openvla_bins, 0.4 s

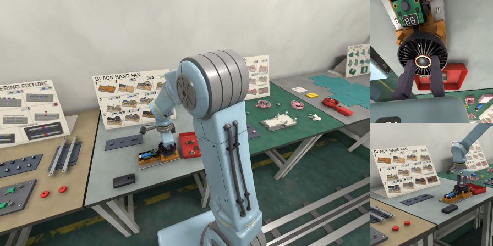R -86 89 669, 0 75 66, -32 -62 71, 27. Base. Camera 584, 0 -75 -66

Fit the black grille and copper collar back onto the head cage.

128 130 129 128 128 128 133 128 128 128
